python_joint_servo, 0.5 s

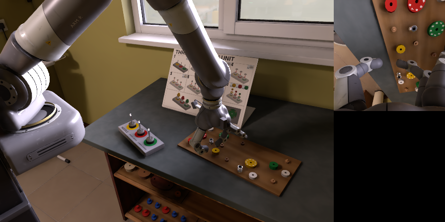R joints 45 47 21 108 -39 36 0, 513 -240 827, 0 0 -100, 98 -22 0, 32, tips 0 -29 158, 30 125 157, 0 27 160, -30 125 157. Torso joints 800. Camera -31 -678 1406, 54 66 -51, 74 -67 -9
arm.servo_j([0.781, 0.812, 0.358, 1.892, -0.685, 0.621, -0.004])
arm.gripper.move(0.032)
arm.move_thumb(0.000, -0.029, 0.158)
arm.move_index(0.030, 0.125, 0.157)
arm.move_middle(0.000, 0.027, 0.160)
arm.move_ring(-0.030, 0.125, 0.157)
torso.move(0.800)

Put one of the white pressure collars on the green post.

arm.servo_j([0.910, 0.992, 0.354, 1.557, -0.679, 0.788, -0.284])
arm.move_thumb(0.000, -0.028, 0.158)
arm.move_index(0.030, 0.124, 0.157)
arm.move_ring(-0.030, 0.124, 0.157)
